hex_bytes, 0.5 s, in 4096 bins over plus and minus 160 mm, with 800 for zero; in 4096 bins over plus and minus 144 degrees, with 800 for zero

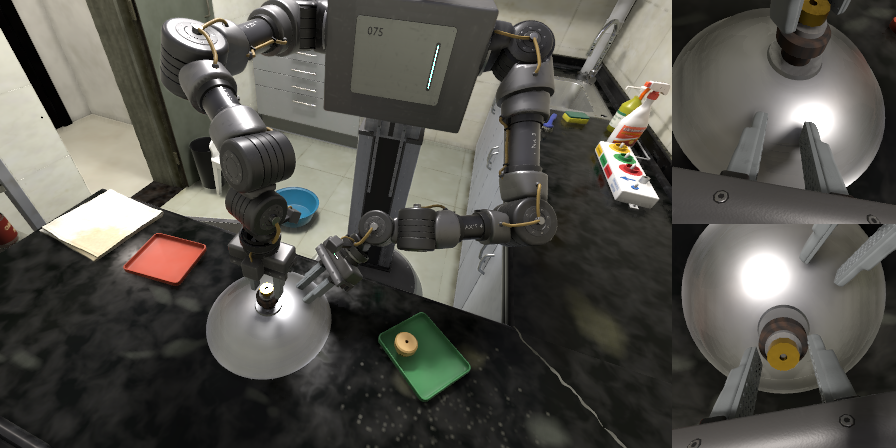R -103 547 402, 0 100 0, 94 0 -35, 42. L -28 605 437, -70 63 -33, -43 0 91, 30. Camera 1418, 4 68 74, 100 -6 0

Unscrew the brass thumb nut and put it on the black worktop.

806800800800800800DDB800801801800800800BB0
